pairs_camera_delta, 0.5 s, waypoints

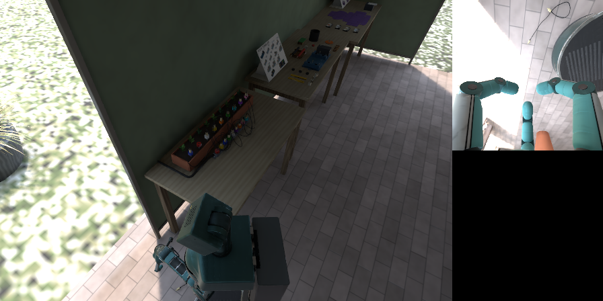R -357 647 1502, -7 72 69, 60 58 -55, 33, tips 0 -25 136, 21 12 136, -21 12 136. Base. Camera 2154, -1 -68 -73

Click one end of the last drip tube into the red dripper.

position x=+1 y=+86 z=+92 grip=+1 thumb thumb_x=+0 thumb_y=+0 thumb_z=+0 index index_x=+0 index_y=+0 index_z=+0 middle middle_x=+0 middle_y=+0 middle_z=+0 | base forward=+0 left=+0 turn_left=+0.0
